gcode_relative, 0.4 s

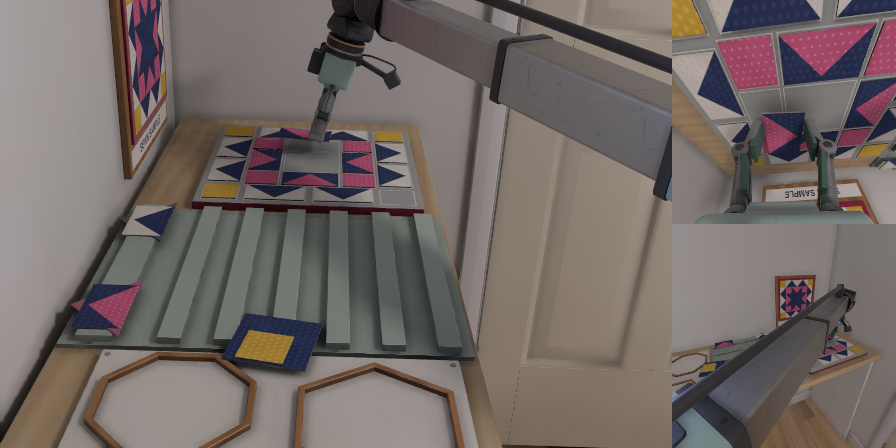R 993 -255 57, 20 18 -96, -59 80 3, 50. Base. Camera 141 730 510, 57 -70 -44, -76 -65 4

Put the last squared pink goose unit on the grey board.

G91 G1 X4.3 Y-13.7 Z-8.2 A-0.2 B0.3 C1.4 S46.3
